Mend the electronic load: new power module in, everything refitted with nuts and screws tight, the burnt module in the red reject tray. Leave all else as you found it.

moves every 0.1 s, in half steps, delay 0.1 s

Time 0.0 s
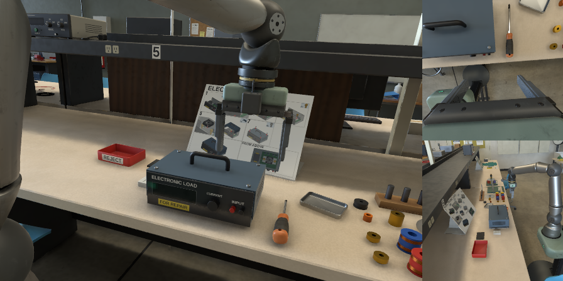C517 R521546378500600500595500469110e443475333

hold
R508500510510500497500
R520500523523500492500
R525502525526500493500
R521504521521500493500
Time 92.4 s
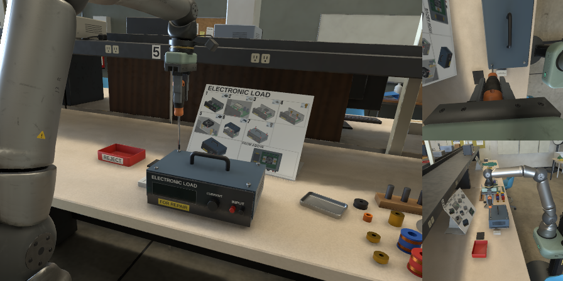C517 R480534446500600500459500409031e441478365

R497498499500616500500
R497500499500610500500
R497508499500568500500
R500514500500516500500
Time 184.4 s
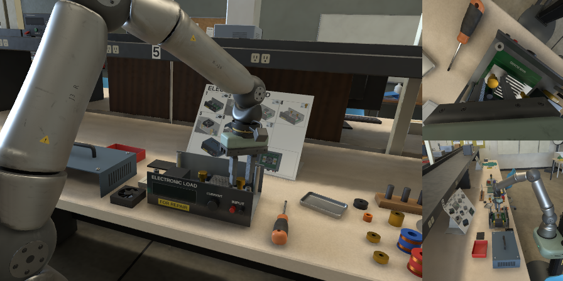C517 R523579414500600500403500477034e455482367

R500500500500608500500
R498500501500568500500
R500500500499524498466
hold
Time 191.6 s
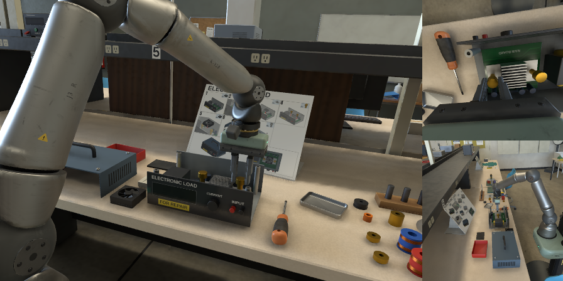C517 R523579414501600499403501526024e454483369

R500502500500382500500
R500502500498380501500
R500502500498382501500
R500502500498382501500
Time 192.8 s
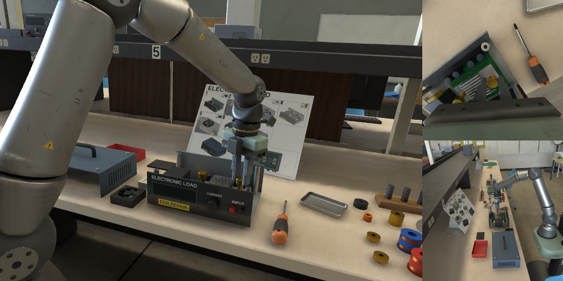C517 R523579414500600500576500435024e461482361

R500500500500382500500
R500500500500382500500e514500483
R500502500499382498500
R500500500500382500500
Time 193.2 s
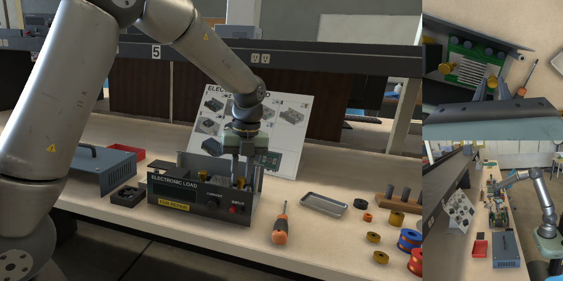C517 R523578414500600500598500518024e464482358

R500500500500382500500
R500500500500382500500
R500500500500382500500
R500500500500382500500
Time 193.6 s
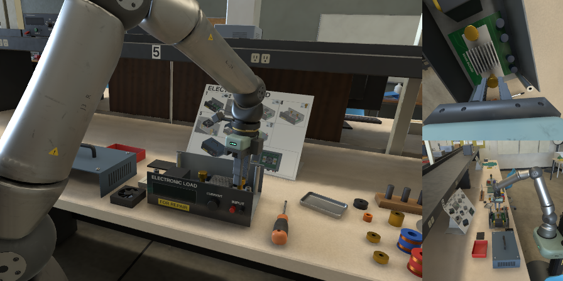C517 R523578414500600500547500588024e466482355

R500500500500392500500
R500500500500432500500
R500500500500476500510
hold
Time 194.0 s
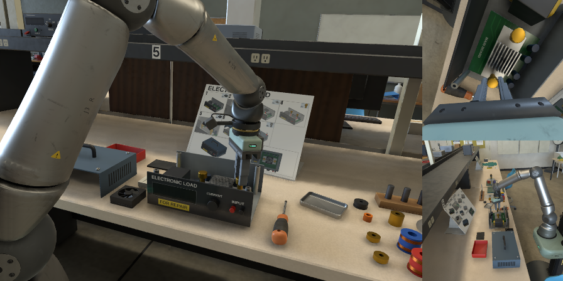C517 R523578414500600500476500597024e468482353

hold
hold
R500500500500508500500
R500500500500550500500
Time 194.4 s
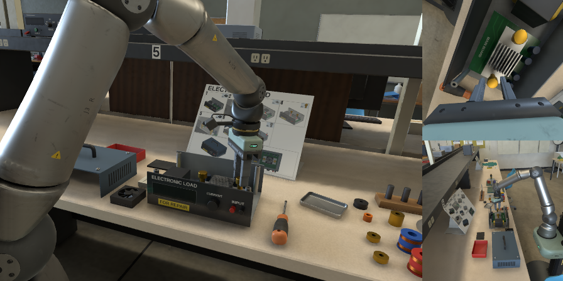C517 R523578414500600500475500597034e468482353

R500500500500594500500
R501500502500614500500
R500500500500618500500
R500500500500618500500
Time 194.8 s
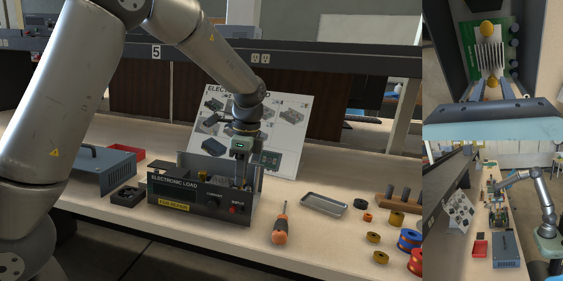C517 R523578414500600500543500590034e466482355

R500500500500616500500
R500502500500618500500
R500500500500618500500
R498500501500618500500
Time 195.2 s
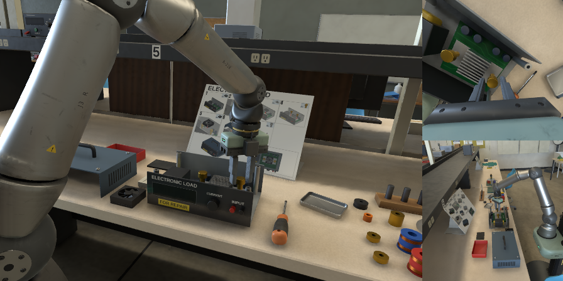C517 R523579414500600500597500523034e464482358

R500500500500618500500
R500500500500618500500
R500500500500618500500e495500507
R500500500500618500500
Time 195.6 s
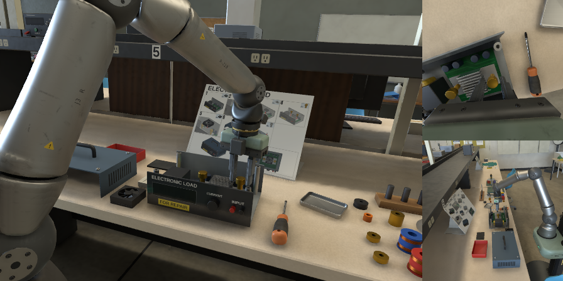C517 R523578414501600500579499438034e461482360

R502500499500616500500
R500500500500618500500
R500500500500618500500
R500500500502618499500
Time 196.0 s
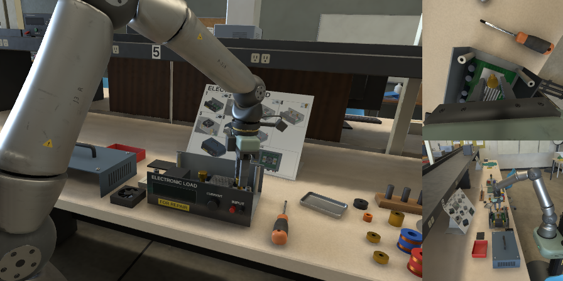C517 R523578414500600499501499400034e459482363

R500500500502618499500
R500500500500618500500
R500502500500616500500
R500500500500616500500
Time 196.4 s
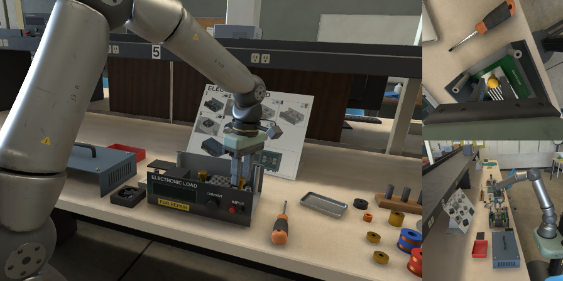C517 R523579414500600499422500437034e457482366

R500498500500618500500
R500500500502618499500
R500500500502610499500
R500500500500568500500
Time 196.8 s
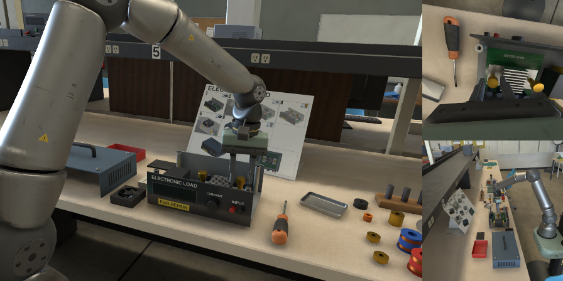C517 R523578414500600500402500521034e454482369

R500500500500524500466
R500500500
hold
hold
hold
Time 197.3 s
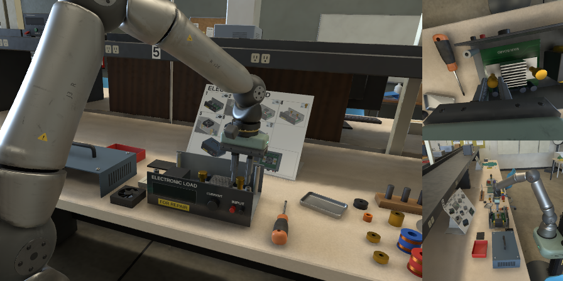C517 R523579414500600500408500540023e453483370

hold
R500500500500450500500
R500500500500400500500
R500500500500384500500
R500500500499382498500
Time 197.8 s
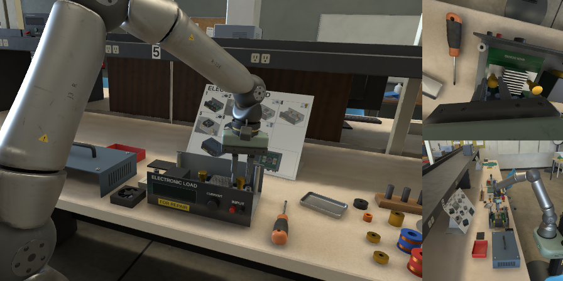C517 R523578414500600500400500493023e455482369

R500500500500382500500
R500500500500382500500
R500500500499382498500
R500500500500382500500
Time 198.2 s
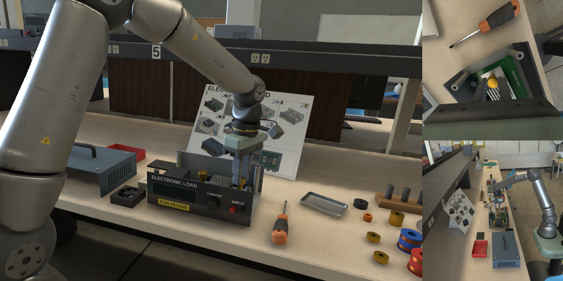C517 R523578414500600500444500417023e457482365

R500500500500382500500e515500482
R500500500500382500500
R500500500500382500500
R500500500500382500500
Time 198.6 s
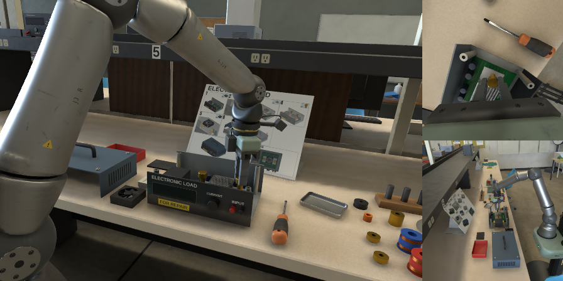C517 R523578414500600500529500404023e460482362

R501500502500382500500
R501500502499384498500
R501500502499382498500
R501500502499382498500
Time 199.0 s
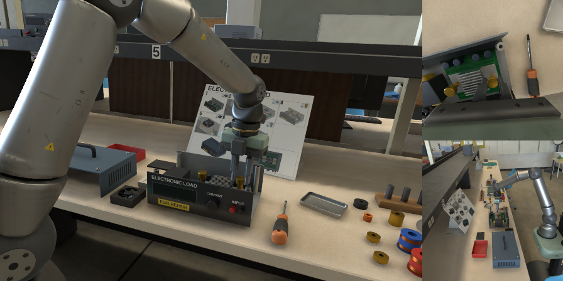C517 R523578414500600500593500463023e462482359

R501500502499382498500
R501500502499382498500
R500500500500382500500
R500500500500382500500
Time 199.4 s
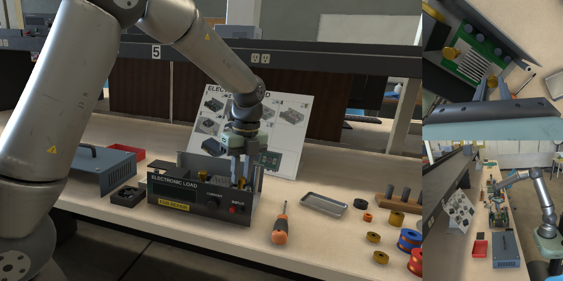C517 R523578414500600500587500550023e464482357

R500500500500384500500
R500500500500384500500
R500500500500382500500
R500500500500390500500
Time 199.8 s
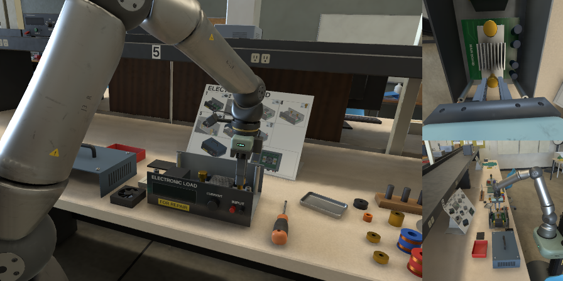C517 R523578414500600500516500599023e466482355

R500500500500432500500
R500500500500476500500e510502492
hold
hold
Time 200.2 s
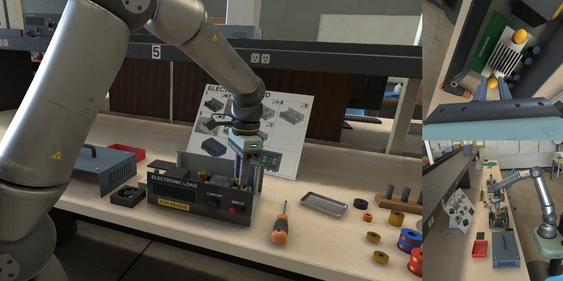C517 R523578414501600500474500596023e468482353

hold
R500496500
R500492500
R500492500
R500492500
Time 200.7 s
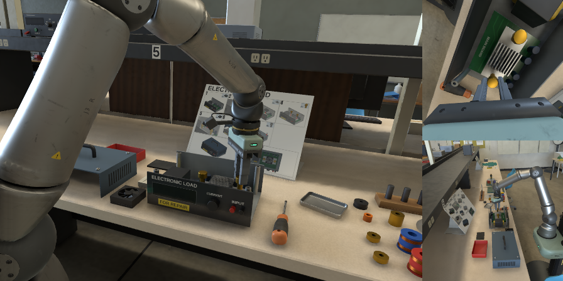C517 R523578414500600500474500597023e468482352

hold
hold
hold
R500476500
